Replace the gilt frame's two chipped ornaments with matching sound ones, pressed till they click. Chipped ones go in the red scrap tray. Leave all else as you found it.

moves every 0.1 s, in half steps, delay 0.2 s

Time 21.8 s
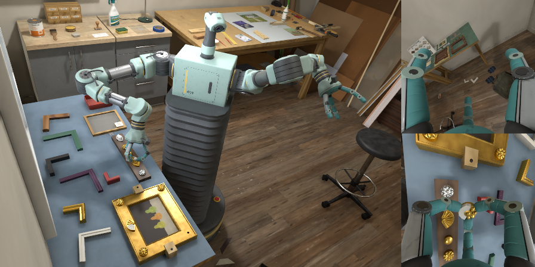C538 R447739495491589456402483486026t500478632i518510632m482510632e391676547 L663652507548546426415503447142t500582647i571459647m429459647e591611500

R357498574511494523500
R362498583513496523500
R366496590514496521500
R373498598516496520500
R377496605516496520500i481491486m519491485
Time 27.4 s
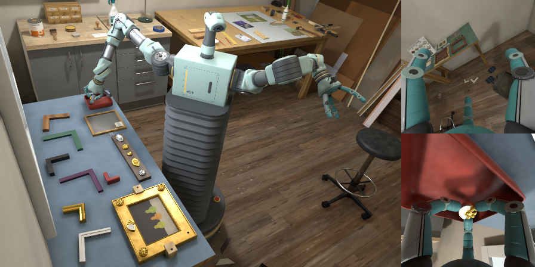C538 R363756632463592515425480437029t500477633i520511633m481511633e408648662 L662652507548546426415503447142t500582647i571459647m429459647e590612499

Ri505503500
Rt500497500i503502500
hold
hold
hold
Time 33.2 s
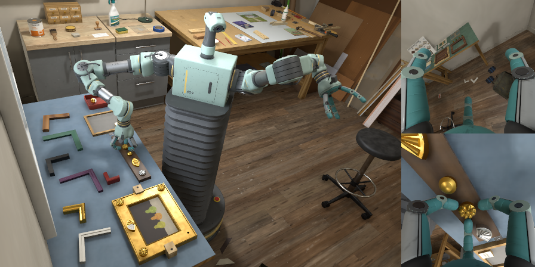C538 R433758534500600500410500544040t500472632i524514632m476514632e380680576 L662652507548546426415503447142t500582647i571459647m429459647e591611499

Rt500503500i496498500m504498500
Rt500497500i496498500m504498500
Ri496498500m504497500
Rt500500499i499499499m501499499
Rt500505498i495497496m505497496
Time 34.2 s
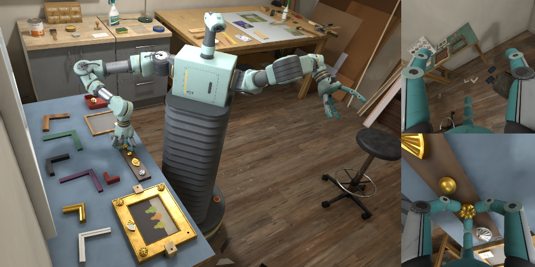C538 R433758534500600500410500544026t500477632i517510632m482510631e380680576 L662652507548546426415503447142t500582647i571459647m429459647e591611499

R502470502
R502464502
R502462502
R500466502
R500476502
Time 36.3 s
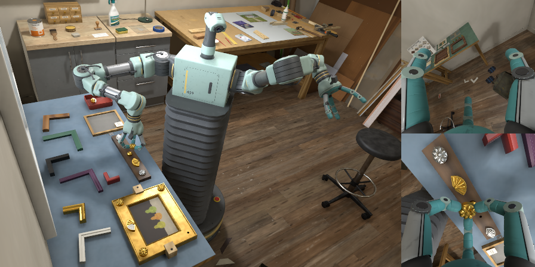C538 R446740516496599487410502545026t500478632i517511632m482510632e386675556 L663652507548546426415503447142t500582647i571459647m429459647e591611499

hold
hold
R502498502
B501501500
B506506500
B516515500
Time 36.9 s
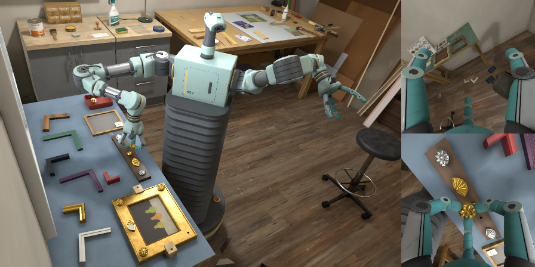C538 R446739515496599486410503544026t500478632i517511632m482510632e386675556 L662652507548546426415503447142t500582647i571459647m429459647e591611499

B527526500
B536535500
B541540500
B543541500
B540538500
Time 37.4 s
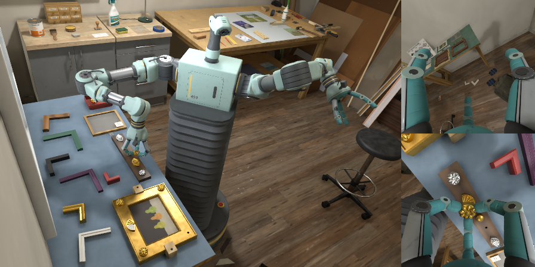C538 R454739502496599486410503544026t500478632i517511632m482510632e394675543 L670652494548546426415503447142t500582647i571459647m429459647e598612487

B533532500
Rm508498497 B523522500
B511511500
hold
hold
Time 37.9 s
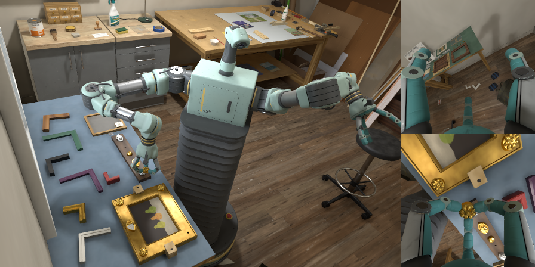C538 R467740480496599487410502544026t500478632i517511632m482511632e406675522 L683653471548547426415503447142t500582647i571459647m429459647e611610467

hold
Ri492496495m508496496
hold
Rt500506497i491496495
hold
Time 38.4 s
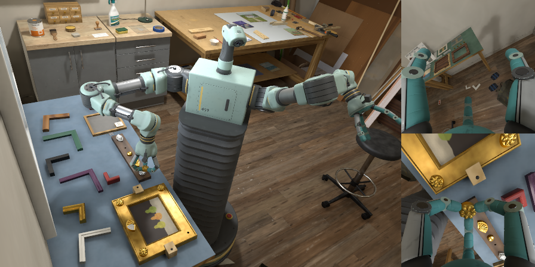C538 R466739481496599486410503544026t500478632i517511632m483511632e407675520 L682652473548546426415503447142t500582647i571459647m429459647e612610466

hold
hold
hold
hold
hold
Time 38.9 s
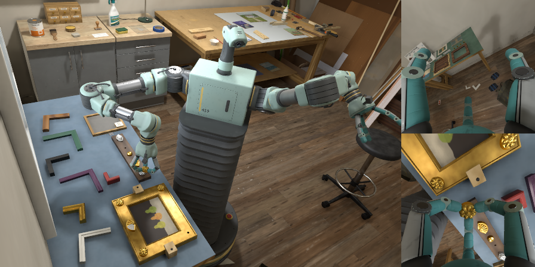C538 R466739481496599486410503544026t500478632i517511632m483511632e407675520 L682652473548546426415503447142t500582647i571459647m429459647e613610466

R512500490498500500500
R523500478496500501500
R545500454490500500500
R564502432484502501500
R585502408476502499500
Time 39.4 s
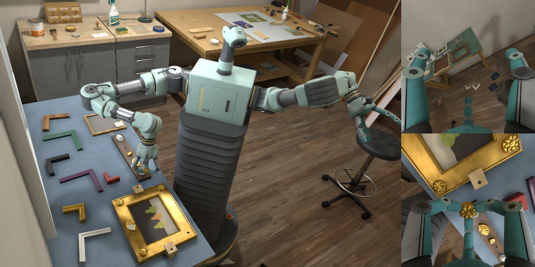C538 R468739478496599485410503544026t500478632i517511632m483511632e408675518 L683652472548546426415503447142t500582647i571459647m429459647e613610465

R599504390470502496500
R607502382473500492500
R610504378479500491500m509495495
R608504376496500491500t500507496i490495494m510494494
R608508376512500492500i489495494
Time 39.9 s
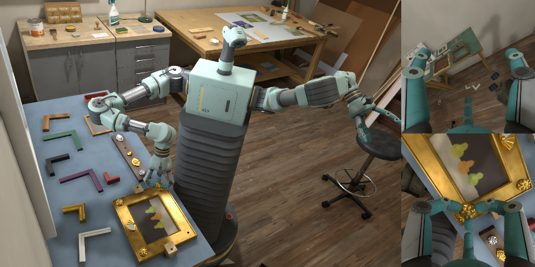C538 R486740458499595469411513544026t500478632i517511632m483511632e420679501 L683652472548546426415503447142t500582647i571459647m429459647e613610465

R603516381528500496500
R598522388535500497500
R589530398537502500500
R579532408535502501500
R567532424528502502500
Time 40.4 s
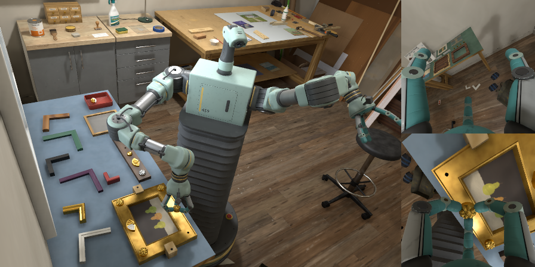C538 R507744433502598482411510545026t500478632i517511632m482511632e444681482 L683652472548546426415503447142t500582647i571459647m429459647e613610466

R551526443520502502500
R535518462512502503500
hold
Rt500504498i493497496m508497496
hold
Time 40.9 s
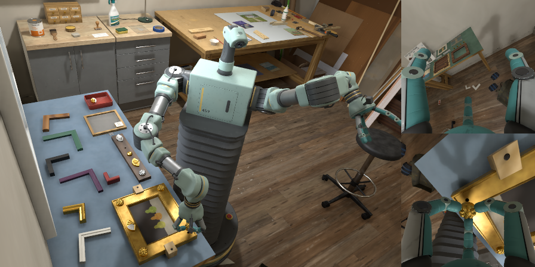C538 R518750420500600500412500547026t500478632i517511632m482511632e470682472 L683652472548546426415503447142t500582647i571459647m429459647e613610466

hold
hold
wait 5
R503500505
R503506505
R503510505
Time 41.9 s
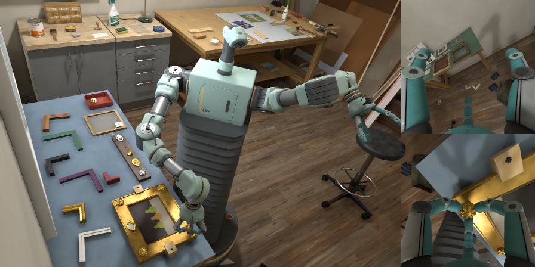C538 R519750420500600500412500547026t500478632i517511632m483511632e472682472 L683652472548546426415503447142t500582647i571459647m429459647e613610466

R501512504
R501512504
R501512504
R501510504
R501510504
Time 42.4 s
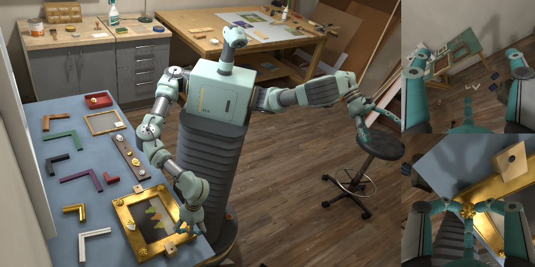C538 R519752420500600500412500547026t500478632i517511632m483511632e472683472 L683652472548546426415503447142t500582647i571459647m429459647e613610466

R501512504
R502514502
R503514503
R503514503
R503512503
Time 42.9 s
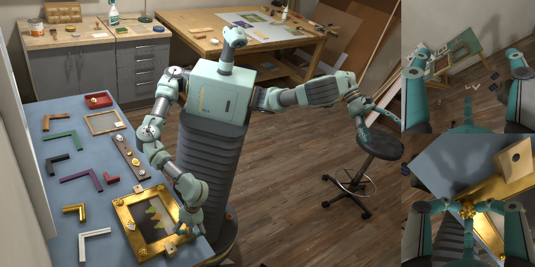C538 R518755420500600500412500547026t500478632i517511632m483512632e472685472 L683652472548546426415503447142t500582647i571459647m429459647e613610466

R503512505
R503514505t500505498i491496496m508495496
R503516505t500506497i490495495m509494495
R503516505t500507497i488495494m510494494
hold
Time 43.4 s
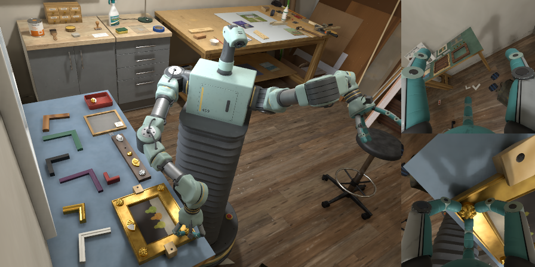C538 R518757420500600500412500548026t500478631i517511632m483512632e473686473 L682652473548546426415503447142t500582647i571459647m429459647e613610466

R502500502i489495495
hold
hold
R503500503
hold
hold
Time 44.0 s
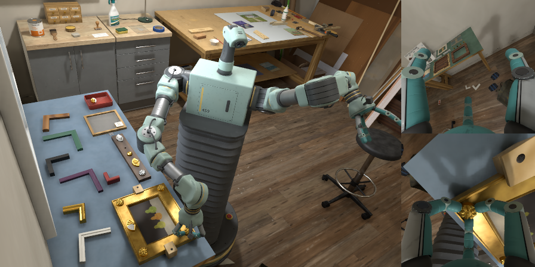C538 R518757420500600500412500547026t500479631i517512632m483512632e473686472 L683652472548546426415503447142t500582647i571459647m429459647e612610465

R503500505t500505497i491496495m508495495
Rt500502499i497498499m503498499
Rt500499500i501500500m499500500
Rt500498500i502501500m498501500
Rt500496500i503502500m497502500
Rt500495500i503502500m496502500
Rt500492500i509505500m492504500
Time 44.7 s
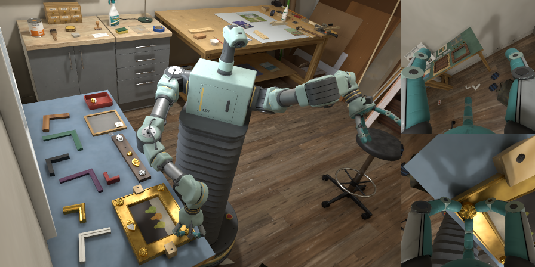C538 R518757420500600500412500547029t500477632i519512632m482513632e473686473 L683652472548546426415503447142t500582647i571459647m429459647e612610466

Rt500494501i510505501m493503501
Rt500496501i510504501
Ri508502501m496501501
R502498502
Rm497500500
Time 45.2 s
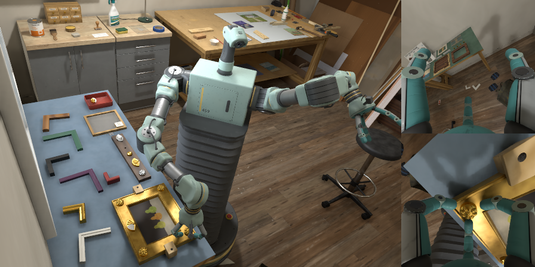C538 R519757420500600500412500547046t500469632i527517632m474516632e473686473 L683652472548546426415503447142t500582647i571459647m429459647e612610466

R502494502i502500500
R502488502i500500501
R499480504i499499500m500500501
R485468505496498499500i496499500m501500500
R466458507492498498500
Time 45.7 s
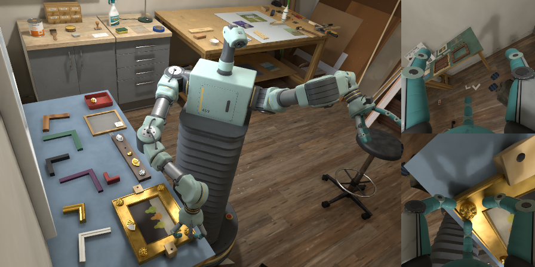C538 R518756420500600500412500547052t500468633i532517633m471516632e473686472 L683652472548546426415503447142t500582647i571459647m429459647e612610466

R431452508482500498500i497499500
R402452510474500498500
R371458511471500500500
R354468512477500501500
R344484512493500503500
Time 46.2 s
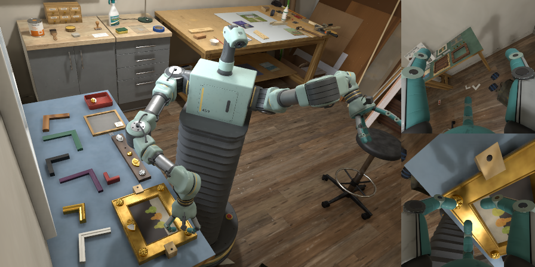C538 R509749420501600492412505547048t500468632i528516633m472516633e459681475 L683652472548546426415503447142t500582647i571459647m429459647e612610466

R343498509510500502500
R354510506522500503500e453496531
R371514503528500502500e481502514
R401514503525500499500e495502505
R432512504518500500500
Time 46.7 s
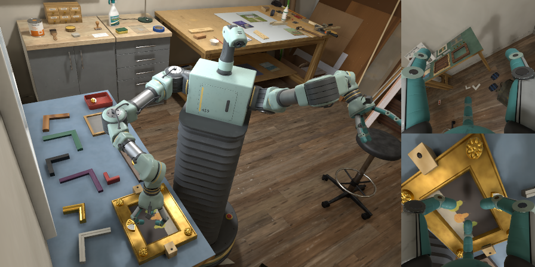C538 R478746422500599488412506546048t500468632i528516633m472516633e437678486 L682652472548546426415503447142t500582647i571459647m429459647e613610466

R462506504
hold
R497498503
hold
hold
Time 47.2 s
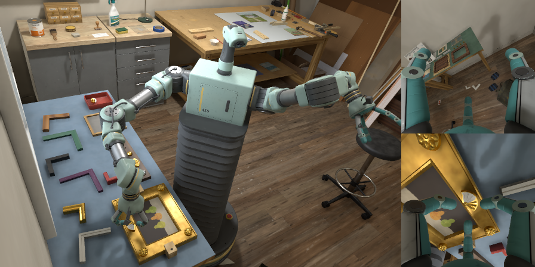C538 R463748422500600500412500547048t500468632i528516633m472516633e436677487 L682652472548546426415503447142t500582647i571459647m429459647e613610466

hold
R503504503
R504512501500502500500
R504524501
R504532501
R504534501
R504532501
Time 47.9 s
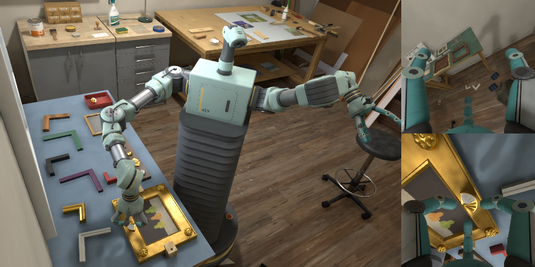C538 R463750422500600500412500547048t500468632i528516633m472516633e436679487 L683652472548546426415503447142t500582647i571459647m429459647e613610466

R503526503
R503518503
hold
hold
hold
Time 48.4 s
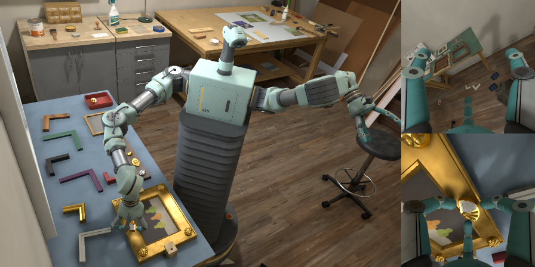C538 R463757422500600500412500548048t500468632i528516633m472516633e438682486 L683652472548546426415503447142t500582647i571459647m429459647e613610466

Rt500507500i496497500m505497500
Rt500509500
Ri496498500
Rt500501500i496498500m504498500
Ri500500501m504498500
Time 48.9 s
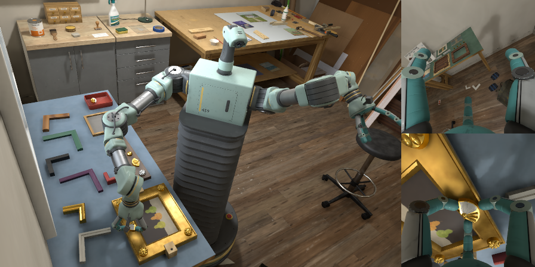C538 R464757421500600500412500547039t500475633i525514632m476514632e438683486 L683652472548546426415503447142t500582647i571459647m429459647e613610466

Rt500503498i495497498m505497498
Rt500512493i484491490m514492490
Rt500520488i475486481m523487482
Rt500520487i475486480m524487480
R501496504t500519488i476486482m523489483
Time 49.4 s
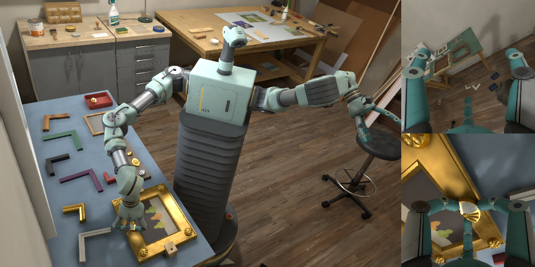C538 R464757422500600500412500547034t500475632i523513632m479511631e438683486 L683652472548546426415503447142t500582647i571459647m429459647e613610466

R499494504t500517489i477486483m522490484
R499488504t500516490i479487485m520492486
R501484504t500515491i480487486m519493487
R501478504t500514491i481488487m518494488
R502468502t500513492i482489488m517495489 L503500505
R502462502t500512493i483489489m515498492
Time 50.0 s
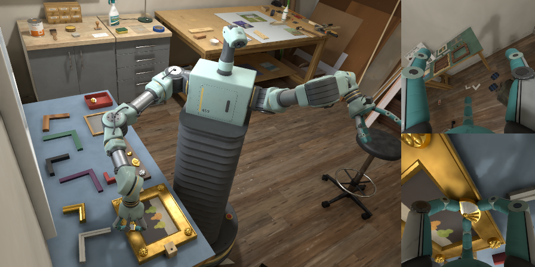C538 R464757422501600500412500547032t500477632i523513632m479509631e438683486 L682652472548546426415503447142t500582647i571459647m429459647e613610466

R500460502t500511493i484489490m514500493
R502464502t500510494i485489491m513501494
R503472503t500509494i486489491
Ri486490492m512501495
Rt500508495i487490492m511502495
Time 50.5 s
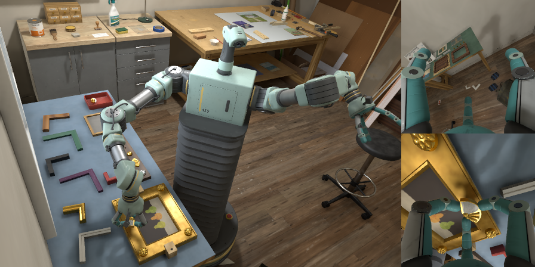C538 R463750422500600500412500548032t500477632i524514632m480508631e436678486 L682652472548546426415503447142t500582647i571459647m429459647e613610466

hold
hold
R497494516498500500500
R489490530494498501500
R478480557485498505500
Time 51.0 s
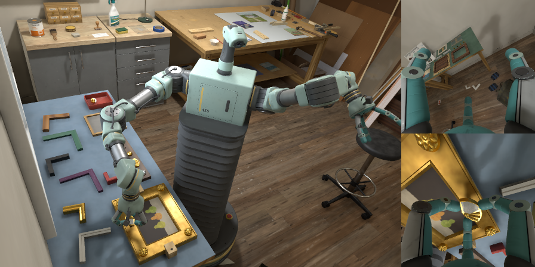C538 R464748422500600500412500548032t500478632i525513632m481510631e436677486 L682652472548546426415503447142t500582647i571459647m429459647e613610466

R468470581476496507500
R457464605467494511500
R450460620460492516500
R441464631457492521500e399498640
R436472636458492524500e409498648
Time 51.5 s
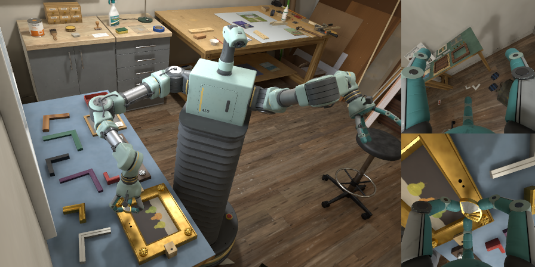C538 R457744435496599486411503545032t500478632i525513632m481510631e422676498 L682652472548546426415503447142t500582647i571459647m429459647e613610466

R426482638466492525500e422502653
R418490636478492526500e438494648
R409494630493494525500i485490492m510501496
R401496626504494521500
R396498621512496521500
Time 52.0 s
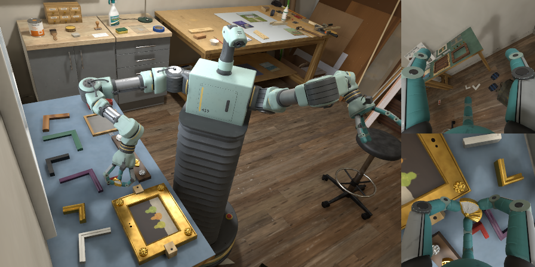C538 R441740461481590461408498540032t500478632i525513632m481510631e403674529 L682652472548546426415503447142t500582647i571459647m429459647e613610465

R393498618516496520500
R393498620519498518500
R395498621519498516500i485491492m509502496
R400498626519498516500
R407498629519498516500
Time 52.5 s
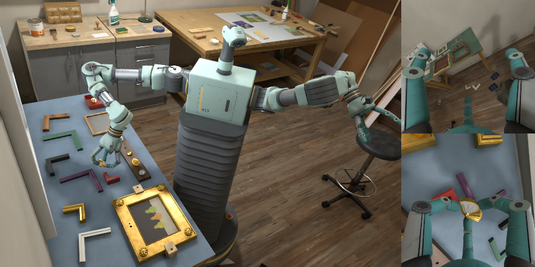C538 R418739485470590467408482536032t500478632i525513632m481510631e397671558 L682652472548546426415503447142t500582647i571459647m429459647e613610465

R414498635519498514500
R421498639520498512500
R430498645522498511500e540484627
R438496648522500511500e548484619
R447498652523500509500t500507495m508502497e557484618
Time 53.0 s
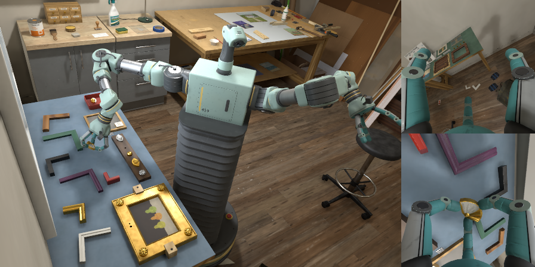C538 R399739512461590479410469531032t500478632i525513632m481510631e401667587 L682652472548546426415503447142t500582647i571459647m429459647e613611465

R456498656523500507500
R466498658523498505500
R476498661523498505500e571460591
R484496660524498503500e575458588
R490498661524498503500e577458578
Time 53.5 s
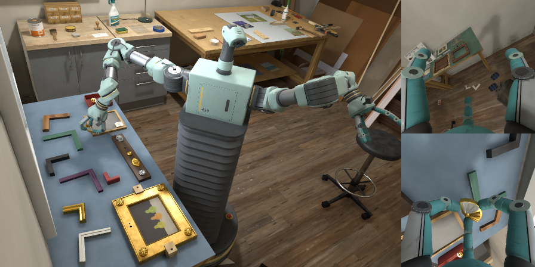C538 R388740544457590493412460525032t500478632i525513632m481511631e413662613 L682652473548546426415503447142t500582647i571459647m429459647e613611465

R496498663524498501500e579456570
R498498663525498499500e577454559
R498496663525498497500e575452551
R496498663524496493500e571452542
R490500661521496488500e559454529
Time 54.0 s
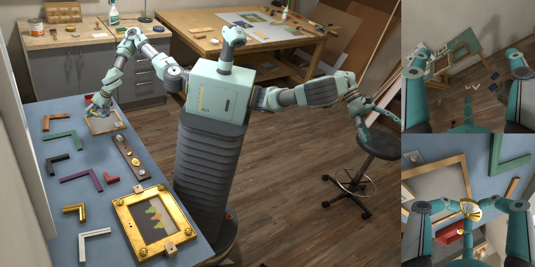C538 R386739577456589507412455516032t500478632i525513632m481511632e431653631 L682652473548546426415503447142t500582647i571459647m429459647e613611465

R484504660518496483500e537444508
R474508660512496480500e514442491
R464516658507494477500e496456483
R461518645503494478500e473468472
R460520629500494482500e457478464
